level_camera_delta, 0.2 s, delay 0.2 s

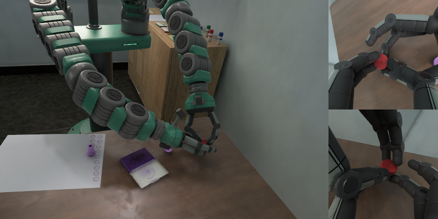R 177 478 510, 93 36 7, 21 -36 -91, 26, tips 0 -10 146, 12 51 147, -12 14 142. L 177 458 512, 18 72 -67, -94 33 11, 13, tips 0 14 143, 12 -14 147, -12 -18 147. Camera 519, 7 57 82, 99 -12 0

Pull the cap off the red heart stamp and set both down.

R500500501500500500485t500517493i500501500m500476486 L499500499500500500487t500476489i500525486m500531484
